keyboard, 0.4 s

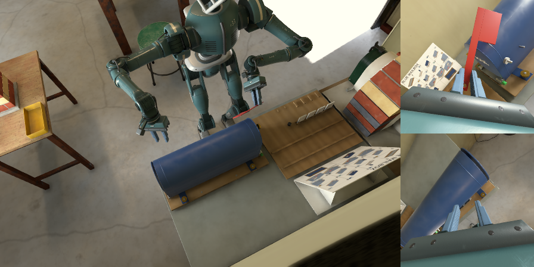R -255 956 503, 12 96 -26, -98 15 14, 36. L 195 1031 722, 10 38 -92, -62 75 24, 15. Base. Camera 2023, -8 87 48, 100 9 0

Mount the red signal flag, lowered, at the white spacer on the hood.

L> a67 f36 w1 k8 e5 l13 x6
